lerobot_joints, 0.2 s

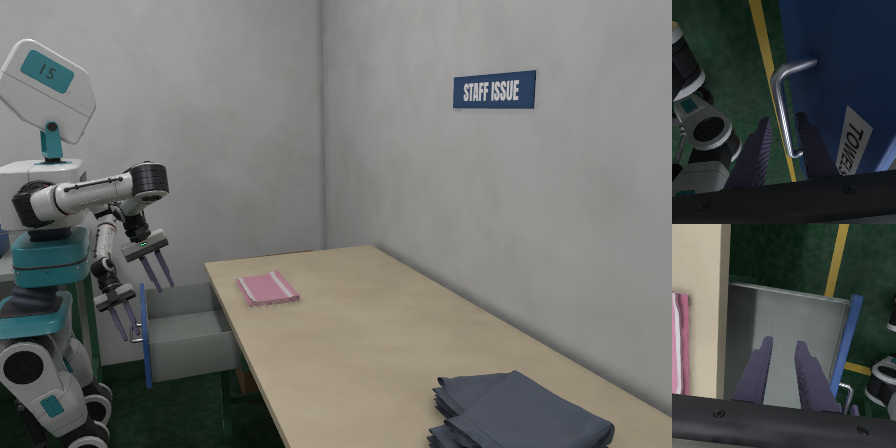R joints 104 27 -115 137 66 -75 24, 351 -95 901, 34 0 -94, -94 0 -34, 28. L joints 43 55 -118 123 -13 -38 24, 232 112 674, 30 -47 -83, 94 0 34, 32. Torso joints 373. Base. Camera 306 -1814 1441, 33 92 -21, 94 -34 -2
{"right_j1.pos": 104.4, "right_j2.pos": 26.9, "right_j3.pos": -115.5, "right_j4.pos": 136.5, "right_j5.pos": 65.6, "right_j6.pos": -75.1, "right_j7.pos": 24.0, "right_grip.pos": 22, "left_j1.pos": 43.1, "left_j2.pos": 55.3, "left_j3.pos": -118.3, "left_j4.pos": 123.3, "left_j5.pos": -12.7, "left_j6.pos": -38.4, "left_j7.pos": 23.8, "left_grip.pos": 25, "t1.pos": 372.5, "forward.pos": 0.0, "left.pos": 0.0, "turn_left.pos": 0.0}

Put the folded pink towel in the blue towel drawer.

{"right_j1.pos": 104.4, "right_j2.pos": 26.9, "right_j3.pos": -115.5, "right_j4.pos": 136.5, "right_j5.pos": 65.6, "right_j6.pos": -75.1, "right_j7.pos": 24.0, "right_grip.pos": 22, "left_j1.pos": 43.5, "left_j2.pos": 56.8, "left_j3.pos": -118.6, "left_j4.pos": 124.9, "left_j5.pos": -12.6, "left_j6.pos": -38.6, "left_j7.pos": 23.2, "left_grip.pos": 25, "t1.pos": 372.6, "forward.pos": 0.2, "left.pos": 0.0, "turn_left.pos": 0.0}
